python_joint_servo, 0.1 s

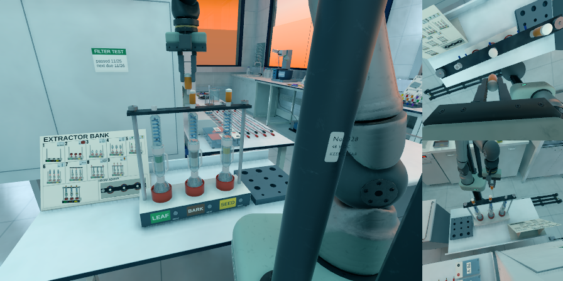R joints -78 14 -39 85 9 84 38, 368 340 516, 0 0 -100, 0 -100 0, 21. Torso joints 568. Base. Camera -281 272 569, 93 0 -36, 0 -100 1
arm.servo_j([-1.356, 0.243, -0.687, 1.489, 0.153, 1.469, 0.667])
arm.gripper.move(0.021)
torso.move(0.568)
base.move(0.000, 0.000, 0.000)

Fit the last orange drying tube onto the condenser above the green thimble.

arm.servo_j([-1.311, 0.389, -0.647, 1.292, 0.232, 1.536, 0.692])
arm.gripper.move(0.000)
